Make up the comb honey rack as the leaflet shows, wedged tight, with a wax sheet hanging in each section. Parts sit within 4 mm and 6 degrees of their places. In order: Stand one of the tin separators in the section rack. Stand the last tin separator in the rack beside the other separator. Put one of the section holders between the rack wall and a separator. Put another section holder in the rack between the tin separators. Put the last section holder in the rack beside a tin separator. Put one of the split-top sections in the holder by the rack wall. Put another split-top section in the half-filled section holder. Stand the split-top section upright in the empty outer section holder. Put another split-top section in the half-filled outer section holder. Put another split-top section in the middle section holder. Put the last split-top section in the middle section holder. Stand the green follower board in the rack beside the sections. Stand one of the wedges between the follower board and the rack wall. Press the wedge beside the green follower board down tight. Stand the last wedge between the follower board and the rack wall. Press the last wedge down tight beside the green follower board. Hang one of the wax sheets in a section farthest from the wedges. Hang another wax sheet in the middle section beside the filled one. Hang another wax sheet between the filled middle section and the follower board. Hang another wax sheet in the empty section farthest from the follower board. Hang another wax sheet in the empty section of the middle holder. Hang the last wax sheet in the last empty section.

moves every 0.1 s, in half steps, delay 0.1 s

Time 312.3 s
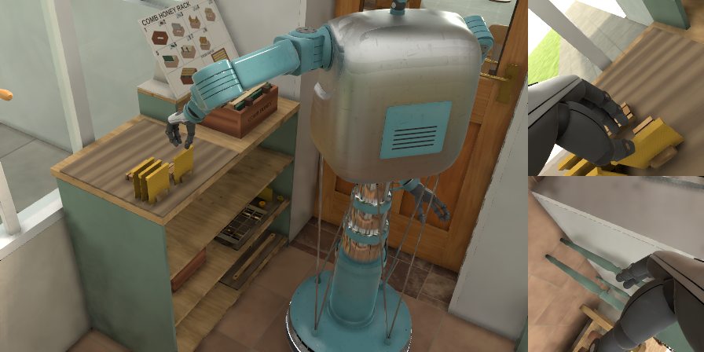C536 R657806609526552419585527544096t515488623i521606624m504606625e649706635 L441724595497600502586503448019t515470625i524436625m507436625e475637520

Re502500502 L503530495503500506500e540576471
L503534495503500504500e548594474
L504532499e538576486
L502520502e519540495
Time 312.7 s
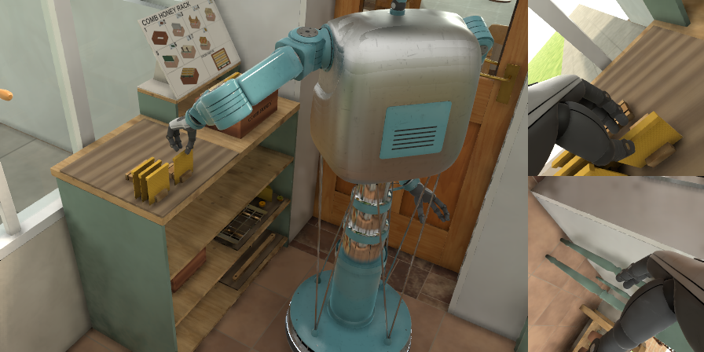C536 R657806609526552419585527545096t515488623i521606624m504606625e649706635 L442729594494600503586506449019t515470625i524436625m507436625e482650516

L500508502
hold
Lt500496500i500503500m500503500
Lt500494500i500505500m500505500
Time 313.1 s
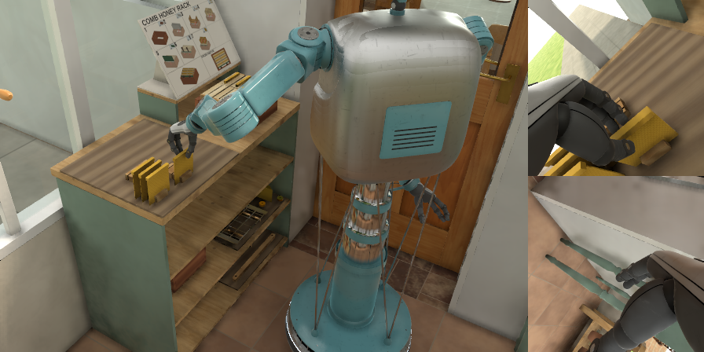C536 R657806609526552419585527544096t515488623i521606624m504606625e649706635 L442731595495600503585506449019t515470625i524436625m507436625e484655516

Lt500494500i500505500m500505500
Lt500494500i500505500m500506500
Lt500494500i500505500m500501500
Lt501496499i499501500m500502499
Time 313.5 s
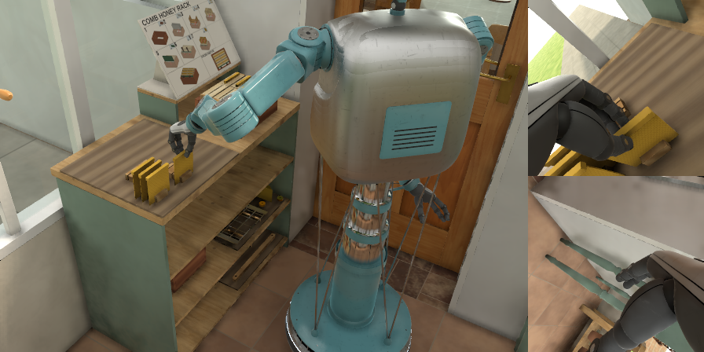C536 R657806609526552419585527544096t515488623i521606624m504606625e649706635 L442731595494600503585506449008t515465625i524441626m507441626e484655516

Lt501493497i499503499m499504498
Lt501489496i498505498m499506497
Lt501489496
Lt501488496i499506497m500507497
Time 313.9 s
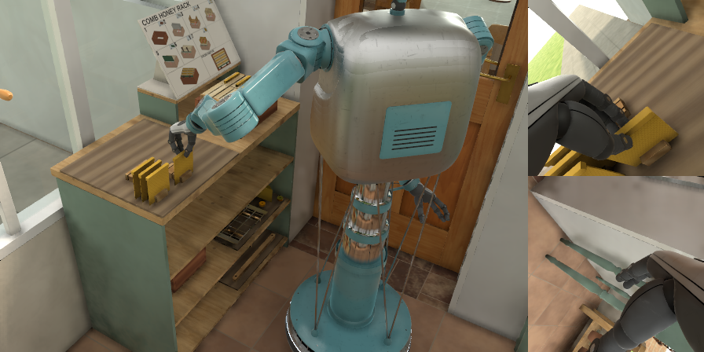C536 R657806609526552419585527544096t515488623i521606624m504606625e649706635 L442731595495600503585506448006t515463624i524442625m506442625e484655516

Li499506498
hold
L500496500
L500478500
L500456500
L503432506
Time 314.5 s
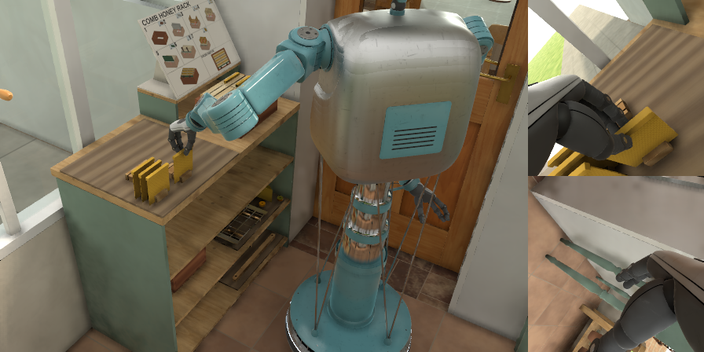C536 R657806609526552419585527544096t515488623i521606624m504606625e649706635 L442728595495600504585506449006t515463624i523442626m507442625e484654515

L507418515e497464492
L520432545
L534456573498500500500
L541472590
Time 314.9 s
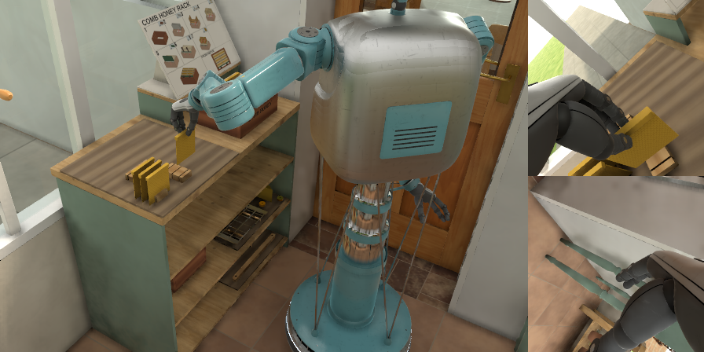C536 R657806609526552419585527544096t515488623i521606624m504606625e649706635 L445714601495600503585506448006t515463624i523442626m507442625e482647515

L542478596496500501500e420510590
L542478594e416488607
L544478594498502500500e421466621
L546480596498502500500e431460633
